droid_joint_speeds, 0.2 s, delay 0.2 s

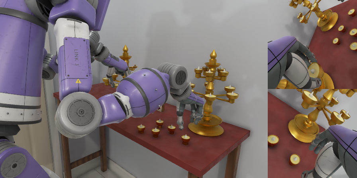R joints -8 18 41 124 34 -66 0, 295 -453 99, 5 -2 -100, 93 -37 6, 52, tips 15 13 124, 24 80 125, 6 80 125, -10 40 66. L joints 57 4 -75 122 4 -96 25, 339 -135 182, 26 14 -95, -61 79 -5, 33, tips 15 -22 124, 24 -70 125, 6 -70 125, -10 -42 56. Torso joints 465. Base. Camera -406 -649 431, 82 49 -29, 51 -86 1

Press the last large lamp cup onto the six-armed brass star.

[0.00, 0.00, 0.00, 0.00, 0.00, 0.00, 0.00, 0.46, 0.000, 0.000, 0.000, 0.000, 0.000, 0.000, 0.000, 0.000, 0.000, 0.000, 0.000, 0.000, 0.06, 0.14, 0.20, -0.17, 0.18, 0.26, -0.15, 0.80, 0.000, 0.000, 0.000, 0.000, 0.000, 0.000, 0.000, 0.000, 0.000, 0.000, 0.000, 0.000, 0.000, 0.000, 0.000, 0.00]
